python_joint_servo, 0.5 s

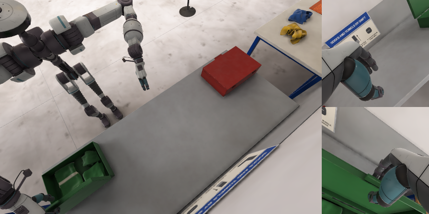R joints 137 39 -122 74 95 -52 36, 922 -283 1197, -3 1 -100, 100 1 -3, 36, tips 21 30 153, 30 86 154, 6 86 155. L joints 126 108 -118 133 58 -31 24, 519 444 1024, 30 -7 -95, -92 25 -30, 48, tips 21 -24 154, 30 -92 155, 6 -93 155. Torso joints 498. Base. Camera 1151 234 1988, -38 19 -90, 58 81 -7
right.servo_j([2.397, 0.675, -2.133, 1.298, 1.653, -0.904, 0.624])
right.gripper.move(0.036)
right.move_thumb(0.021, 0.030, 0.153)
right.move_index(0.030, 0.086, 0.154)
right.move_middle(0.006, 0.086, 0.155)
left.servo_j([2.200, 1.877, -2.066, 2.317, 1.005, -0.537, 0.416])
left.gripper.move(0.048)
left.move_thumb(0.021, -0.024, 0.154)
left.move_index(0.030, -0.092, 0.155)
left.move_middle(0.006, -0.093, 0.155)
torso.move(0.498)
base.move(0.000, 0.000, 0.000)

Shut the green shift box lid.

right.servo_j([2.426, 0.718, -2.150, 1.393, 1.570, -0.864, 0.710])
right.move_thumb(0.022, 0.030, 0.153)
right.move_index(0.030, 0.086, 0.155)
left.servo_j([2.201, 1.877, -2.066, 2.317, 1.004, -0.538, 0.417])
left.gripper.move(0.049)
left.move_thumb(0.021, -0.023, 0.154)
left.move_index(0.030, -0.093, 0.155)
